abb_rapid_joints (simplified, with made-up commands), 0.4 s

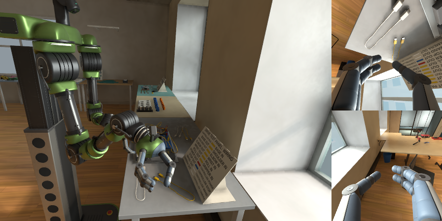R joints 37 8 126 -1 -63 100, 472 -635 426, 15 -93 -35, -98 -20 9, 24, tips 0 -21 145, 12 20 146, -12 20 147. L joints -62 -10 117 -54 -82 -73, 386 -95 185, 47 -38 -80, 77 62 15, 24, tips 0 21 145, 12 -20 146, -12 -20 147. Torso joints 751. Base. Camera 433 -980 738, 13 94 -32, 99 -12 5
T_ROB_R: MoveAbsJ [37.4,8.0,126.3,-0.8,-63.0,99.8], v10, fine, tool0;
T_ROB_R: g_MoveTo 24.4;
T_ROB_R: Set_thumb [0.0,-21.4,145.3];
T_ROB_R: Set_index [11.5,20.0,146.3];
T_ROB_R: Set_middle [-11.5,20.2,146.8];
T_ROB_L: MoveAbsJ [-61.9,-10.0,117.0,-54.1,-81.9,-72.6], v10, fine, tool0;
T_ROB_L: g_MoveTo 23.8;
T_ROB_L: Set_thumb [0.0,20.7,145.1];
T_ROB_L: Set_index [11.5,-20.1,146.3];
T_ROB_L: Set_middle [-11.5,-20.5,146.5];
Set_torso [751.2];
Set_base [0.0,0.0,0.0];

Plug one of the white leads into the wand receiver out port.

T_ROB_L: MoveAbsJ [-52.4,-4.6,115.1,-36.8,-82.8,-104.4], v200, fine, tool0;
T_ROB_L: g_MoveTo 24.0;
T_ROB_L: Set_index [11.5,-20.4,146.2];
T_ROB_L: Set_middle [-11.5,-20.4,147.2];
